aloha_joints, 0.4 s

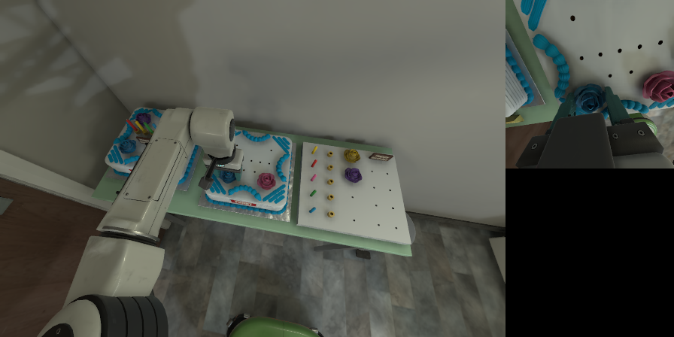R joints -86 68 93 82 -68 -84 2, 718 319 66, 0 0 -100, 0 -100 0, 55. Torso joints 505. Base. Head 10 64. Camera 503 206 579, 43 8 -90, 17 -99 0
[-1.501, 1.180, 1.625, 1.438, -1.190, -1.472, 0.036, 0.58, 0.505, 0.000, 0.000, 0.000, 0.173, 1.116]

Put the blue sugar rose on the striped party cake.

[-1.500, 1.182, 1.624, 1.439, -1.192, -1.474, 0.036, 0.67, 0.505, 0.000, 0.000, 0.000, 0.173, 1.116]
